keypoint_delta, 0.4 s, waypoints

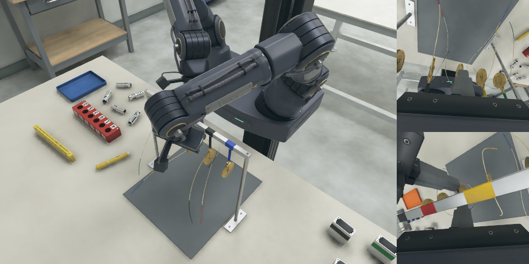R -2 564 545, 5 90 -44, -47 41 78, 0. L -34 566 504, 12 89 45, -90 -9 42, 0. Base. Camera 1654, 0 72 70, 100 0 0

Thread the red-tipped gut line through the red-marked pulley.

R501498502509491483490508515 L500500500497501498497502498 B500500500
